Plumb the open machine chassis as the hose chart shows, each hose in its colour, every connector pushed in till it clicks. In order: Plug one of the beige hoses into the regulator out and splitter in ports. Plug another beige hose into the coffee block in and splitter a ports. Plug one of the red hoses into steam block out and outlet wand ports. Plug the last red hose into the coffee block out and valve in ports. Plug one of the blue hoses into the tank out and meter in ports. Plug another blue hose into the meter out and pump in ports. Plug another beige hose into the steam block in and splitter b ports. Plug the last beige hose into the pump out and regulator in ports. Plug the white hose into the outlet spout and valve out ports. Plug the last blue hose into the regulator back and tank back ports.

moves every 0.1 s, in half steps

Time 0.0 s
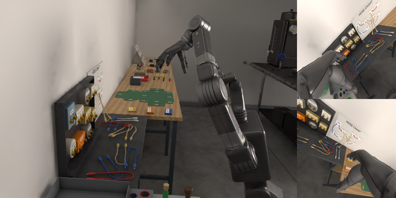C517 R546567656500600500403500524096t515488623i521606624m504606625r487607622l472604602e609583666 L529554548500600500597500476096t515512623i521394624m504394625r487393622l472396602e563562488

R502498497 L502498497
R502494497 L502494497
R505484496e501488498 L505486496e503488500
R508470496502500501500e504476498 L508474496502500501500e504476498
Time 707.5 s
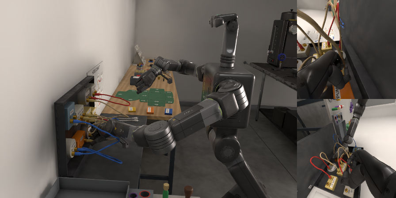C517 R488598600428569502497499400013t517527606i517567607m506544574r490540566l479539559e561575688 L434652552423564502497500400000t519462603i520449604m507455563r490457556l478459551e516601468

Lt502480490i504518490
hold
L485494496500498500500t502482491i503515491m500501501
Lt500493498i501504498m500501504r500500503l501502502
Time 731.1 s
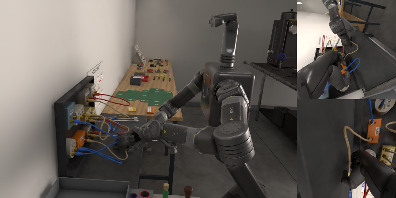C517 R470670576469569565409500458009t517530606i518564607m506543574r490540566l479539560e535629628 L485633503428569502498500400010t517471606i518435608m507456574r490460566l479461560e565579420

R478504533500498500500
R483502527
R486500522
R489498519
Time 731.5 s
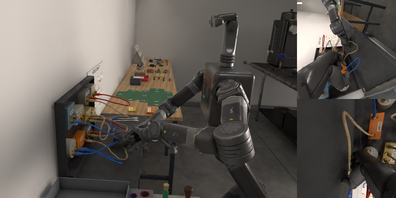C517 R466671581469569565410500457009t517530606i518564607m506543574r490540566l479539560e535628632 L485633503428569502498500400010t517471606i518435608m507456574r490460566l479461560e565579420

R491498516
R493498512
R494500511
Rl501500500
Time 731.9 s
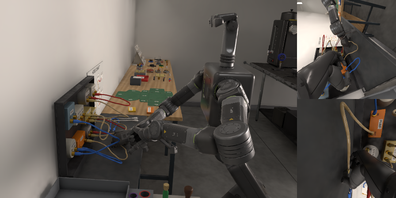C517 R464671584469569565410500457009t517530606i518564607m506543574r490540566l479539560e535627634 L485633503428569502498500400010t517471606i518435608m507456574r490460566l479461560e565579420

hold
hold
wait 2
R500498503 L502498504
hold
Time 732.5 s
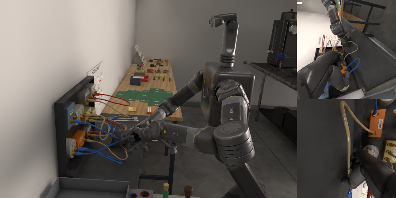C517 R464671584469569565410500457009t517530606i518564607m506543574r490540566l479539560e535627634 L485633503428569501498500400010t517471606i518435608m507456574r490460566l479461560e565579420

hold
R500498503 L500500503
hold
Rl499500500 L500498503
R500496503
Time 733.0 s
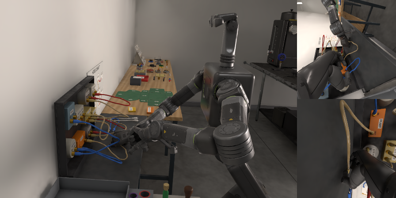C517 R464671584469569565410500457009t517530606i518564607m506543574r490540566l479539560e535627634 L485633503428569502498500400010t517471606i518435608m507456574r490460566l479461560e564579420

R500494503
R499492504
hold
Rl501500500
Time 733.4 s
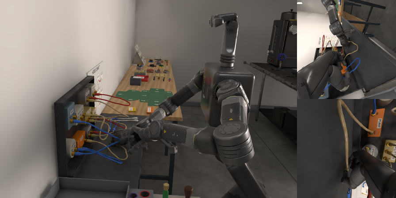C517 R464670584469569565410500457009t517530606i518564607m506543574r490540566l478539560e535627634 L485633504428569502498500400010t517471606i518435608m507456574r490460566l479461560e564579420

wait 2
Rt500505500i500495500
hold
Ri500495500
Ri500495500
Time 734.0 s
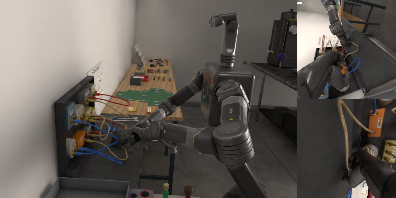C517 R464670584469569565410500457002t517534606i518560608m506543574r490540566l479539560e535627634 L485633504428569502498500400010t517471606i518435608m507456574r490460566l479461560e564579420

Rt500501500i500495500
Rt500502500i500495500
Rt500498500i500499500
Rt501505497i501494496m500500499r500500499l500500499
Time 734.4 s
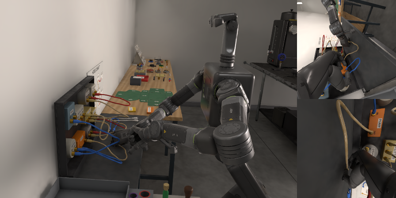C517 R464670584469569565410500457000t517535607i518556609m506543574r490540566l479539560e535627634 L485633504428569502498500400010t517471606i518435608m507456574r490460566l479461560e564579420

Rt501510494i502489493m500500497r500500497l500500497
Rt502514493i503487492m500500497
Rm500500497r500500497l501500497
Rt502514493i503486492m500500497r500500497
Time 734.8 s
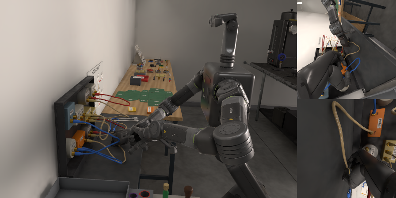C517 R464670584469569565410500457000t518537605i519554607m507543571r490540563l479539557e535627634 L485633503428569502498500400010t517471606i518435608m507456574r490460566l479461560e564579420

Rm500500497r500500497l501501498
Rt502514492i503486491m500500497r500500497l500500498
Rt502515492m500500497l500500498
R502498501m500500497r500501497l500500498
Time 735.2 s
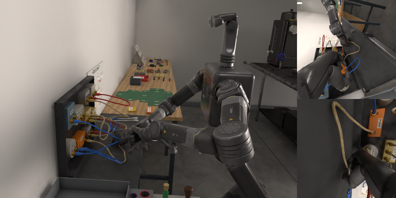C517 R464670584469569565410500457000t518537605i519554608m507543567r490540559l479539554e535627634 L485633503428569502498500400010t517471606i518435608m507456574r490460566l479461560e564579420

R504498498
R505498494m500501498l500501498
R507500490
R508498489499498502500m500501498r499501499l500501499e496498495
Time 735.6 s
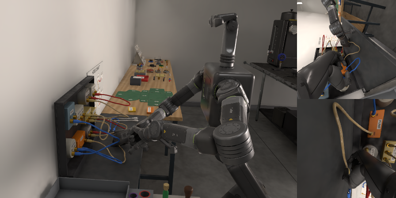C517 R465670583469569565410500457000t518537605i519554608m507544564r490541557l479540552e535627633 L485633504428569502498500400010t517471606i518435608m507456574r490460566l479461560e564579420

R512498484
R511496481499496502500
R513496475500496500500r500502499l500501499
R517496470500494500500
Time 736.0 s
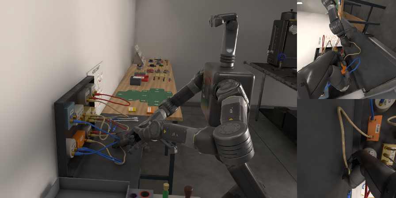C517 R467669579467569564411500455000t518537605i519554608m507545563r490542556l478541551e535627632 L485633504428569502498500400010t517471606i518435608m507456574r490460566l479461560e564579420

R522496464500490500500
R524494458500486500500
R522492457498484499500
R519492464498484499500
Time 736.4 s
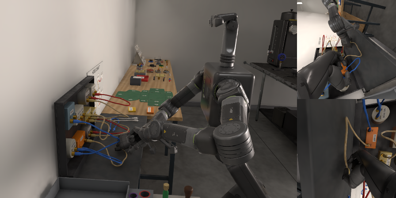C517 R471668570462570561415500447000t518537605i519554608m507545563r490543556l478542550e535628628 L485633503428569502498500400010t517471606i518435608m507456574r490460566l479461560e564579420

R510494480500488500500
R505498494
hold
hold
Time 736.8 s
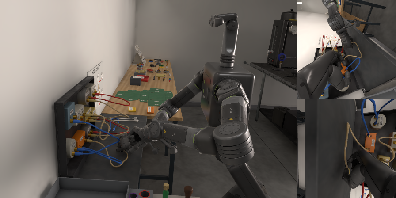C517 R472668567459569559418500443000t518537605i519554608m507545563r490543556l478542550e535628628 L485633504428569502498500400010t517471606i518435608m507456574r490460566l479461560e564579420

R501496496500494500500
R501492488500488500500
R504488481501482498500e488488506
R505486476501478498500
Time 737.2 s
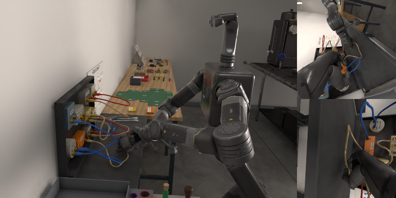C517 R473667564455569556423501437000t518537605i519554608m507545563r490543556l478542550e534627629 L485633504428569502498500400010t517471606i518435608m507456574r490460566l479461560e564579420

R504482468501472498500
R502478467502470497500
R501472466502470497500
R502470467502470497500
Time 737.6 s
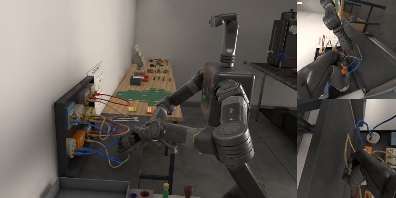C517 R473663557446569547437503423000t518537605i519554608m507545563r490543556l478542550e531624630 L485633504428569502498500400010t517471606i518435608m507456574r490460566l479461560e564579420

R499464467505468496500
R497462468505468496500
R495456469506470495500
R496450472509470494500e466456499
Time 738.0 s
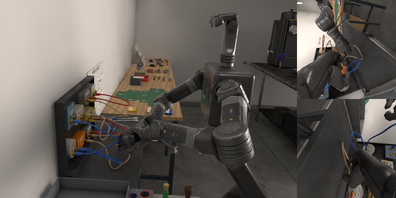C517 R472656550438569537456508411000t518537605i519554608m507545563r490543556l478542550e526618631 L485633504428569502498500400010t517471606i518435608m507456574r490460566l479461560e564579420

R495444474511470496500e462450497
R492442477511472496500e464448495
R494436478514472495500
R493428480516474495500
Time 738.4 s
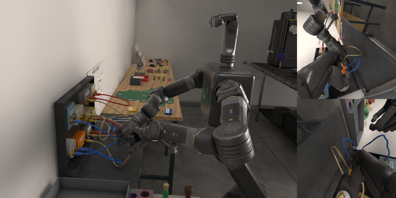C517 R470644544433568530475518405000t518537605i519554608m507545563r490543556l478542550e518608630 L485633504428569502498500400010t517471606i518435608m507456574r490460566l479461560e564579420

R493422482518476496500
R492416487519478494500
R490410490521482495500
R489408492522486497500
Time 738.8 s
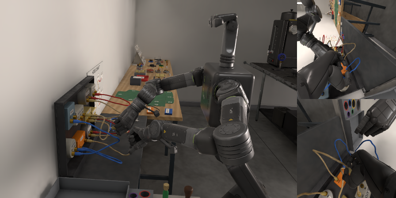C517 R468627541431567529491532405000t517537605i519554608m507545563r490543556l478542550e512594626 L485633503428569502498500400010t517471606i518435608m507456574r490460566l479461560e564579420

R480412493525490496500
R465422497525492496500
R442446497524496498500
R426472500518498499500
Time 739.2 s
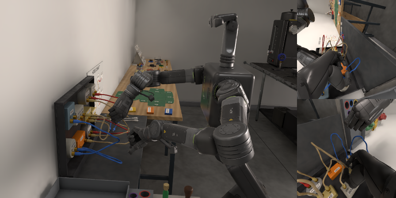C517 R460612539430562536498548412000t517537605i519554608m507545563r490543556l478542550e507580617 L485633503428569502498500400010t517471606i518435608m507456574r490460566l479461560e564579420

R423502503513500500500
R432518504
R449522505
R463516503
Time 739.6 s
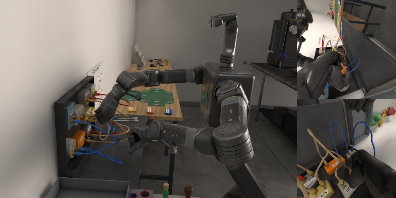C517 R446614540431561539498553415000t517537605i519554608m507545563r490543556l478542550e507579611 L485633503428570502498500400010t517471606i518435608m507456574r490460566l479461560e564579420

R476510502
R483506502
hold
R498498503
